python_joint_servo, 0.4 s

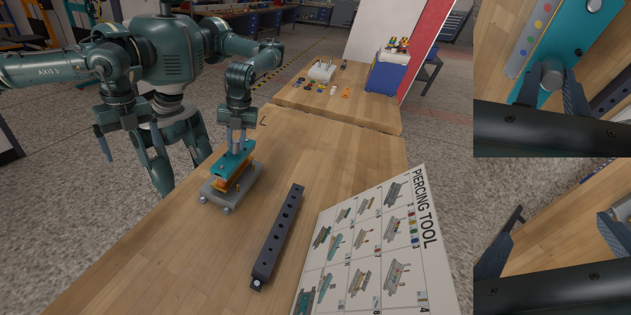R joints 111 83 -99 125 100 -98 53, 338 -346 203, 0 1 -100, 17 98 1, 104. L joints 92 -3 -89 71 -88 92 -162, 459 -90 157, 0 0 -100, 83 55 0, 26. Torso joints 430. Base. Camera 829 -537 549, -50 62 -61, 75 66 6
right.servo_j([1.936, 1.440, -1.719, 2.173, 1.743, -1.715, 0.919])
right.gripper.move(0.104)
left.servo_j([1.608, -0.053, -1.554, 1.243, -1.541, 1.598, -2.831])
left.gripper.move(0.026)
torso.move(0.430)
base.move(0.000, 0.000, 0.000)

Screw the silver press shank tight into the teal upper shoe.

left.servo_j([1.608, -0.053, -1.554, 1.241, -1.540, 1.598, -2.852])
left.gripper.move(0.041)
